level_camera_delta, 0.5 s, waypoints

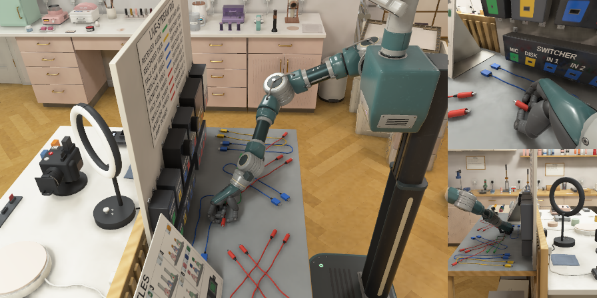R -32 975 926, 3 84 -54, -100 0 -6, 8, tips 17 30 106, 18 63 108, 6 43 74, -10 40 66, -21 39 59. Base. Camera 972, -2 58 81, 100 3 0

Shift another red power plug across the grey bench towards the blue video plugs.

R501498501495500499492t501505499i501492499m500500500r500500500l500500500
